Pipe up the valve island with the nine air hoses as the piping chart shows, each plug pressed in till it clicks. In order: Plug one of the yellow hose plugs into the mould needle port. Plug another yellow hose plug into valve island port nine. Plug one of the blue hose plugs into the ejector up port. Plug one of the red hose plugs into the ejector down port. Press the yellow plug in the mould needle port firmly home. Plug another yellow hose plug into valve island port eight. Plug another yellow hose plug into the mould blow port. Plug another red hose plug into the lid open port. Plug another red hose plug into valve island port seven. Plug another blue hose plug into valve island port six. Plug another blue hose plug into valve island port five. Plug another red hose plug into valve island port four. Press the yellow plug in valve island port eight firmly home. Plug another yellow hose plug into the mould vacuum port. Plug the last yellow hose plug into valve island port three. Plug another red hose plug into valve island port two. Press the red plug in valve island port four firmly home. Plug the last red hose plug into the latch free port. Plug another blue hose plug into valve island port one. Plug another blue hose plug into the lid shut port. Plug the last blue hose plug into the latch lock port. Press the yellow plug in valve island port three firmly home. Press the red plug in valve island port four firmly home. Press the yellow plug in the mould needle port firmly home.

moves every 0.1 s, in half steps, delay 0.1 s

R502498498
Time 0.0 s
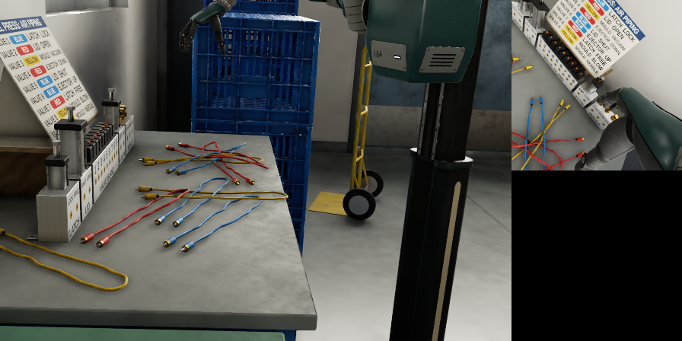C516 R463539700500600501407500462096t515488623i521606624m504606625r487607622l472604602e566491716

Rm500498500
Ri498500500m500481499r500489501l500498501
Ri496500500m500456485r500458494l502476507
Ri495500500m502444462r502436467l506446496
Ri496500500m502457456r503447447l507438468
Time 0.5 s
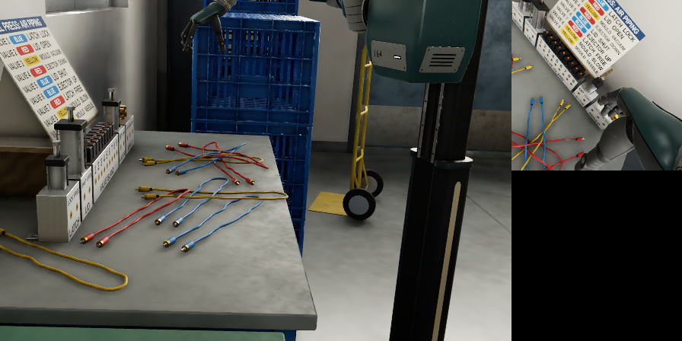C516 R463539700500600501407501462087t515488623i518605624m504574619r487580621l473591608e566491716

Rm502480467r502475452l504460454
hold
Rm500498493l501500483
Rm500500495r500500498l501500495
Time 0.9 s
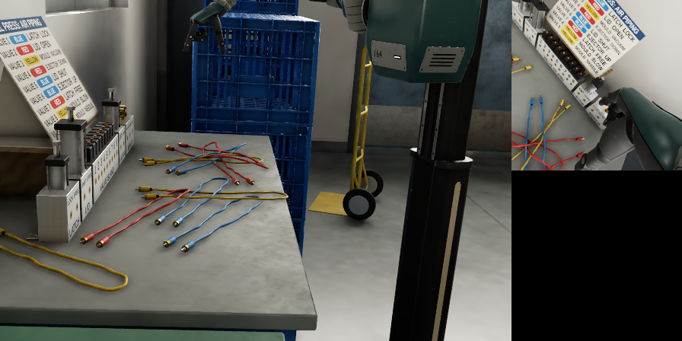C516 R463539700500600501407501462072t515488623i515605624m506543578r490540568l478539564e566491716

Rl501499497 B504497500
Rl500500498 B514491500
B527481500
B540473500
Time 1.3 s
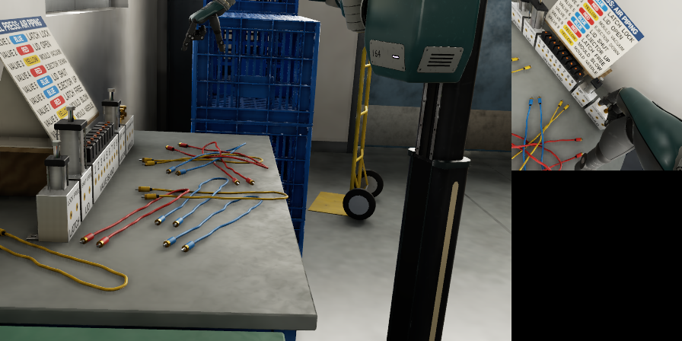C516 R461538700500600501407500462072t515488623i515605624m506543574r490540567l479538560e564491716

B548467500
B550466500
B547468500
B538474500
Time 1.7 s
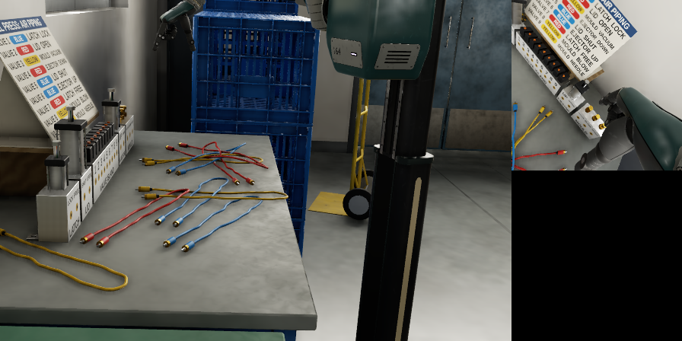C516 R437539706501600500407501462072t515488623i515605624m506543574r490540567l478539560e543491721

B526482499
B512492499
hold
hold
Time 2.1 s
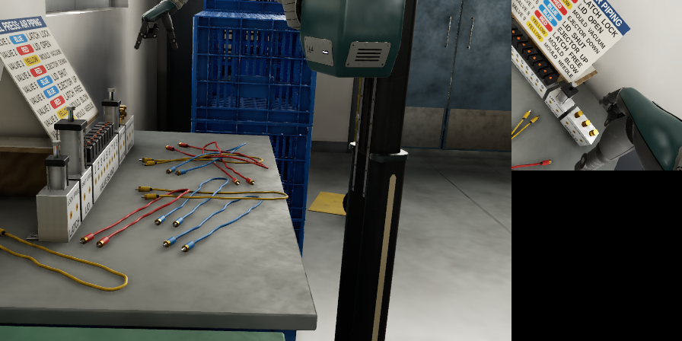C516 R426539708501600501407501462072t515488623i515605624m506543574r490540567l478539560e530490724

hold
hold
hold
hold
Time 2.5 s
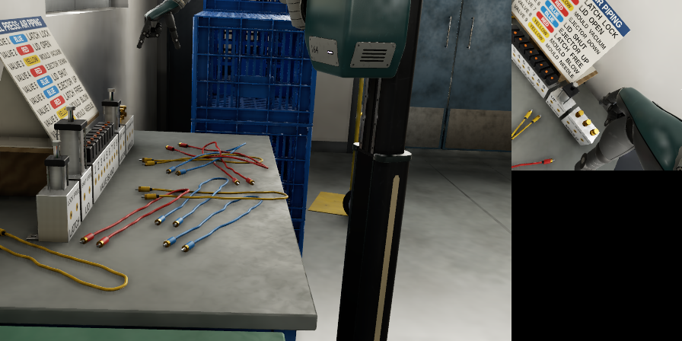C516 R427539708500600501407501462072t515488623i515605624m506543574r490540567l478539560e530491724

hold
hold
hold
hold
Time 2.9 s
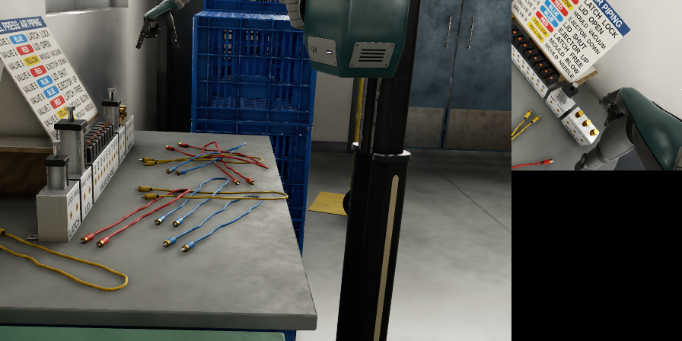C516 R427539708500600501407501462072t515488623i515605624m506543574r490540567l478539560e530491724

hold
Re498484498
Re496466494
Re496458492
Re494462492
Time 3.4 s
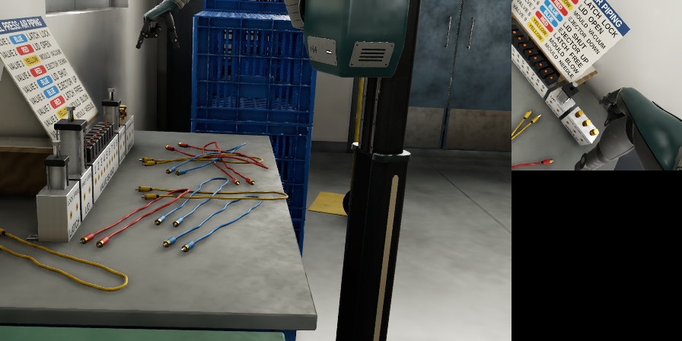C516 R427539708501600501407501462072t515488623i515605624m506543574r490540567l478539560e530487723

Re494464492
Re492462490
R502500496500502500500t500502501i500493502e493462488
R504514498502516502500t500507501i500487501e499458486
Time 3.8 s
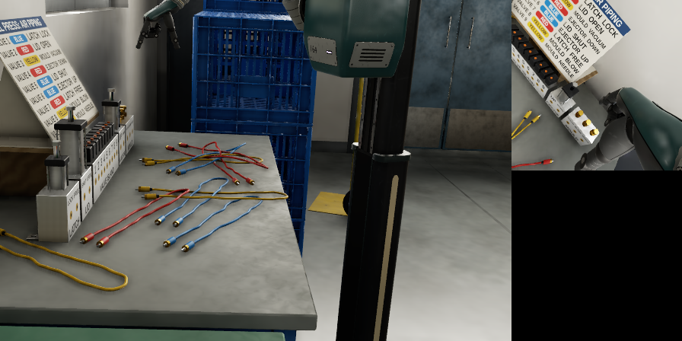C516 R427539708501600501407501463072t515488623i515605624m506543574r490540567l478539560e529479721

R508530502504532502500t500512501i500484498
R510540506506544502500t500514501i500488495
R512544505508548500500i500489487
R512544505508548500500i501488485
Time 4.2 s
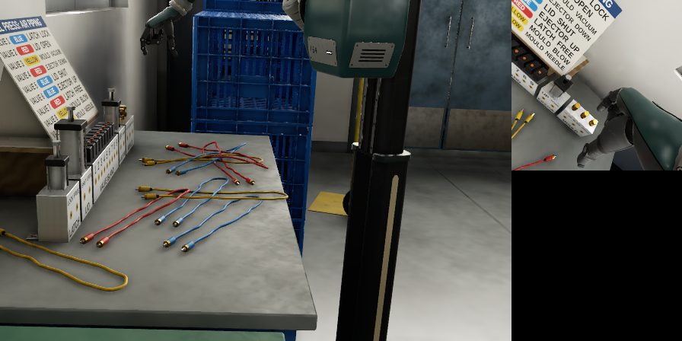C516 R428545709500600503401501484049t515501626i516587622m506543574r490540567l478539560e529469717

R510540502506544502500t500501497i501490488
R508536500504540502500t500504493i501490494e436438449
R508534498502536500500t501510486i501491498e457482478
R508532500502536500500t500511484i500495500e483522513
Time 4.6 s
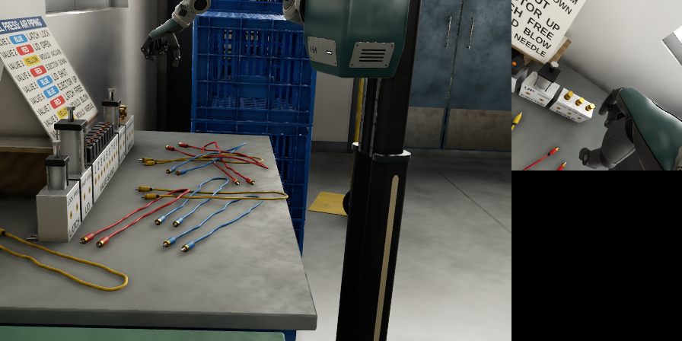C516 R430553710502600508401501513037t516507622i517573608m506543574r490540567l478539560e519452706

R510534504502538500500t500510487i500495500
R514548507502552500500t500509493i500497500
R518566507500570502500t501510498
R518576507496582504500t501504499i501498499r500500499
